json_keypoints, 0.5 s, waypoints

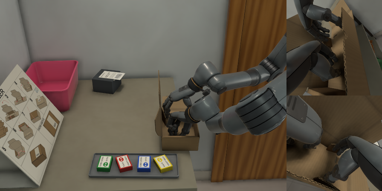R 535 13 826, 2 1 -100, 98 18 2, 71, tips 17 2 124, 28 91 124, 6 88 125, -16 88 121. L 517 124 801, 27 16 -95, -67 74 -6, 21, tips 17 -28 124, 25 -66 125, 6 -64 125, -13 -40 67. Base. Camera 315 1142 1577, 27 -82 -50, -95 -30 -3
{"right": {"points": [532.2, 12.2, 946.0, 490.3, 4.8, 825.0, 579.8, 21.0, 827.2], "thumb": [17.3, 2.2, 123.7], "index": [27.7, 91.5, 124.5], "middle": [5.6, 88.0, 124.7], "ring": [-16.2, 87.5, 121.4]}, "left": {"points": [485.0, 105.3, 915.2, 503.6, 139.5, 799.9, 530.8, 109.1, 802.5], "thumb": [16.8, -27.5, 123.7], "index": [25.2, -65.6, 125.1], "middle": [5.6, -64.2, 124.5], "ring": [-13.1, -40.3, 66.8]}, "base": [0.0, 0.0, 0.000]}

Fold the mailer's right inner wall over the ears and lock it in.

{"right": {"points": [549.1, -38.8, 945.2, 523.2, -43.4, 824.6, 580.1, -33.1, 825.8], "thumb": [18.4, 34.0, 121.5], "index": [26.0, 73.7, 124.4], "middle": [5.6, 79.3, 123.7], "ring": [-16.4, 84.7, 121.3]}, "left": {"points": [485.4, 108.2, 898.7, 499.2, 146.5, 783.4, 531.1, 111.3, 785.3], "thumb": [17.8, -24.7, 124.7], "index": [26.3, -72.5, 125.8], "middle": [5.6, -64.4, 124.6], "ring": [-13.2, -40.3, 67.0]}, "base": [-0.1, 0.0, -0.001]}
